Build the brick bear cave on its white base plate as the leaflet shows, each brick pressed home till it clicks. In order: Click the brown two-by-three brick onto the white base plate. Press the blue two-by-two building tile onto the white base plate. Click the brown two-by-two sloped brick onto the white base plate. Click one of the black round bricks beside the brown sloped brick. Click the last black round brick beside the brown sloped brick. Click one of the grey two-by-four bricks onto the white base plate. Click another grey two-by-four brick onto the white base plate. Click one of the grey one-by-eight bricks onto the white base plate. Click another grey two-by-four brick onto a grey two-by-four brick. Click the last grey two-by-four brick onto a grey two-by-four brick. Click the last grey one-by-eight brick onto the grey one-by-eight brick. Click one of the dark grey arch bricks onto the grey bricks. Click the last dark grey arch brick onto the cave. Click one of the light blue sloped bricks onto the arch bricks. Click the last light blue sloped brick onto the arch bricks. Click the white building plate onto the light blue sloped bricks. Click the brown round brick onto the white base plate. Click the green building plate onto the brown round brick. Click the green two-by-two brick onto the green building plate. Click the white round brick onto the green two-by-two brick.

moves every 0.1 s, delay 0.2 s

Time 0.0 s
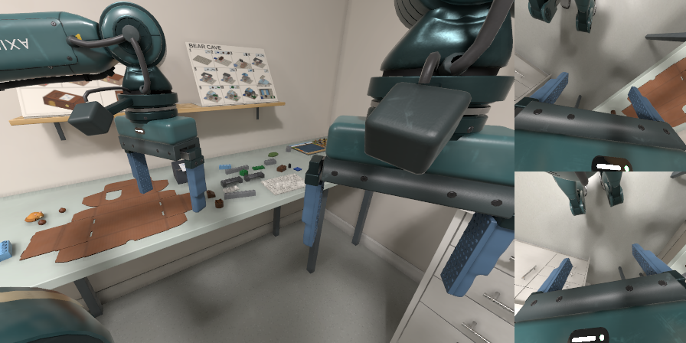C525 R528543287499600501411499545110e594501253 L465547320501600500410501544110e397504290 E527525

hold
R500497500 L500497500
R500490500e500491500 L500490500e500491500
R500482500e500482500 L500482500e500482500
R500477500e500477500 L500477500e500477500
R500476500e500477500 L500476500e501477499
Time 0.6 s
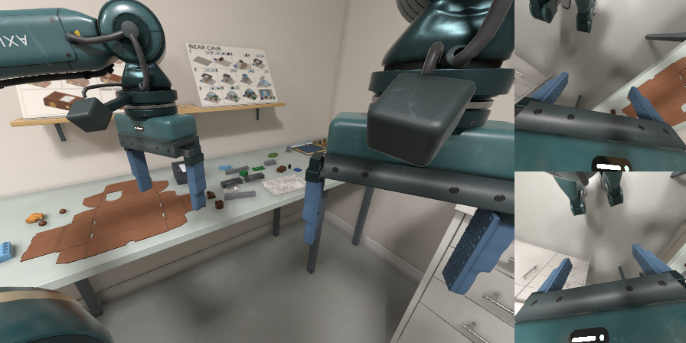C525 R528542287499600500411499545110e594502252 L465546320501600500410501544110e397505290 E527525

R500477500e500478500 L500477500e500478500
R500483500e501480501 L500483500e499480501
R500492500e501488501 L500492500
hold
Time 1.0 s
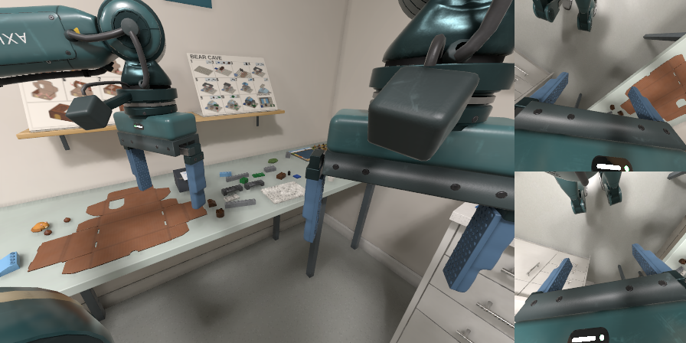C525 R528542287499600501411499545110e594502252 L465545320501600500410501544110e397505290 E527525

hold
hold
hold
R507502498500504500460
R516504496500509500460 L500500500
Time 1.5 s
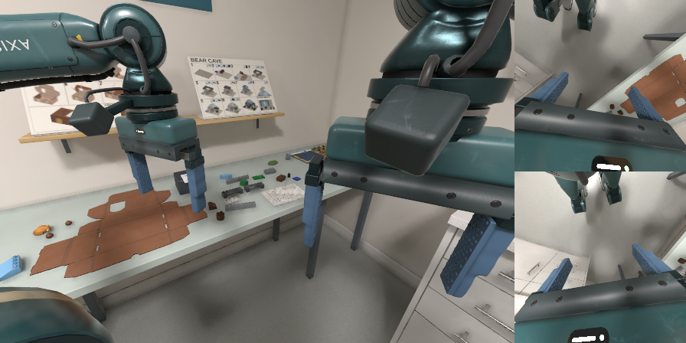C525 R528543287499600500411499545110e594501253 L465547320501600500410501544110e397504290 E527525

R530508493500514500460
R543512490500518500460
R553516488500519500460e538514465
R557519486499518500466e538518460
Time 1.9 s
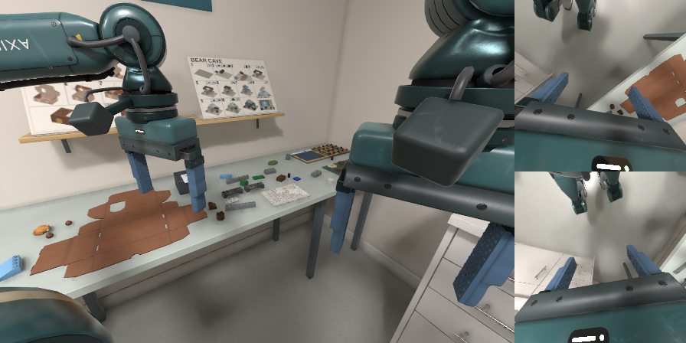C525 R535545285499600501417499555087e600503249 L465547320501600500410501544110e397504290 E527525

R557521486499517500500e535522459
R556523487500516499500
R555524487500516499500
R555526486500515500500
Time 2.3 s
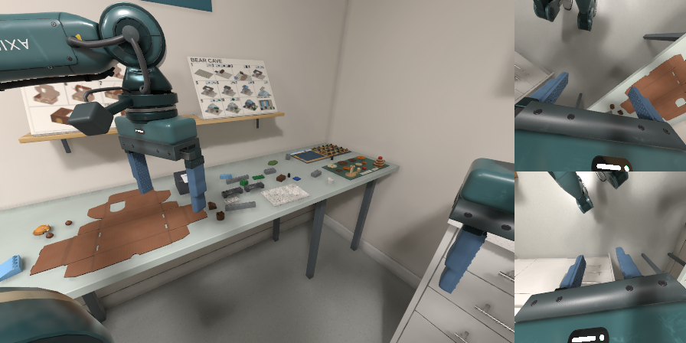C525 R559553280499600500435499576051e616510232 L465547320501600500410501544110e397504290 E527525

R553529487500516500500e519530459
R551533488499516499500e513526462
R546537490499517499500
R540539491500516499500
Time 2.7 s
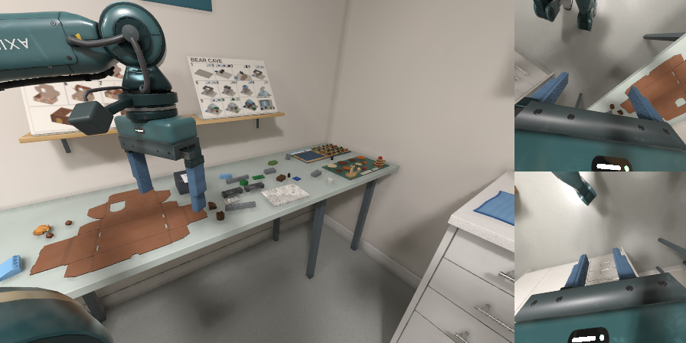C525 R582564274499600501454499589044e627524215 L465547320501600500410501544110e397504290 E527525

R530538493500512499500
R518534495500508499500
R508525498500504500500
R503515500
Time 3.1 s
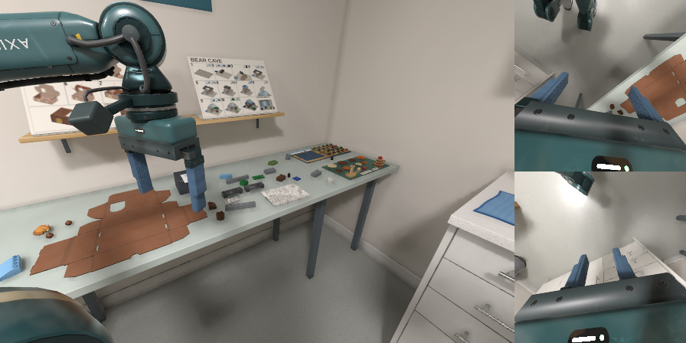C525 R600581270500600500475500597044e630535202 L465547320501600500410501544110e397504290 E527525

R501507500
R500502500
hold
hold
